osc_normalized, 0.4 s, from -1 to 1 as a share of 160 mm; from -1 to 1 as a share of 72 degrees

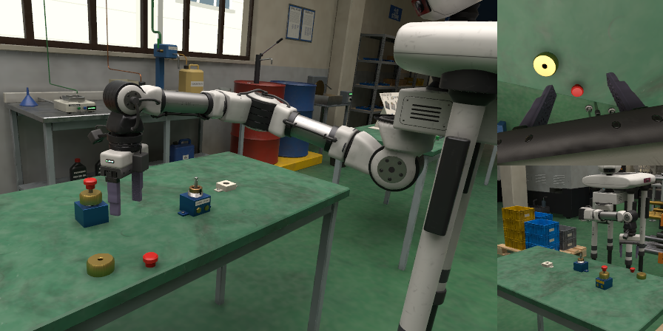R 679 410 126, 0 0 -100, 38 -92 0, 76. Base. Camera 42 879 446, 55 -79 -28, -81 -59 8

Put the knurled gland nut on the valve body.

[-0.083, 0.364, -0.299, -0.001, -0.001, 0.046, -0.39, 0.000, 0.000, 0.000]
